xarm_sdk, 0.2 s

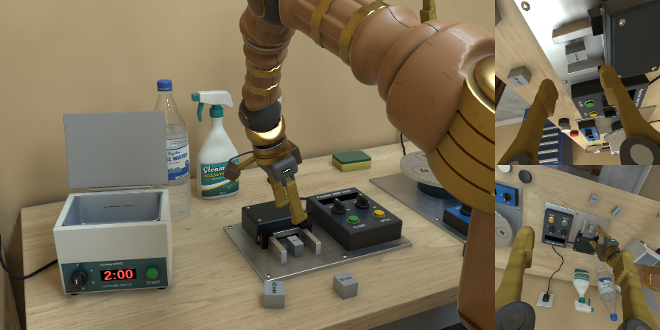R 429 45 1360, 0 0 -100, 0 100 0, 100. L 548 161 1020, 0 -31 -95, 100 0 0, 55. Camera -228 579 1483, 85 -36 -39, -39 -92 0
right.set_servo_cartesian([428.7, 44.7, 1359.9, -179.8, -0.1, -180.0])
right.set_gripper_position(850)
left.set_servo_cartesian([548.4, 161.3, 1020.0, 180.0, 17.9, 90.0])
left.set_gripper_position(466)

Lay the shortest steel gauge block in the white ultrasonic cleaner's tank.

right.set_servo_cartesian([428.8, 44.7, 1359.9, -179.8, 0.0, -180.0])
left.set_servo_cartesian([549.8, 150.7, 994.9, 180.0, 17.9, 90.0])
left.set_gripper_position(381)
